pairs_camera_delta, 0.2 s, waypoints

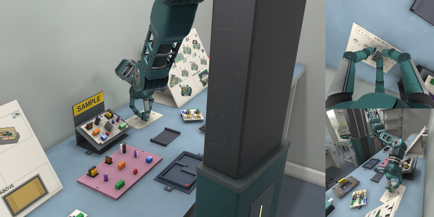R -77 24 1437, 7 85 52, -60 45 -66, 20, tips 0 -26 155, 13 7 153, -12 7 152. Base. Camera 692, 0 -90 -44

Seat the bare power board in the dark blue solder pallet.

position x=+0 y=+0 z=+0 grip=-18 thumb thumb_x=+0 thumb_y=+17 thumb_z=-3 index index_x=+0 index_y=-1 index_z=+0 middle middle_x=+0 middle_y=+0 middle_z=+0 | base forward=+0 left=+0 turn_left=+0.0
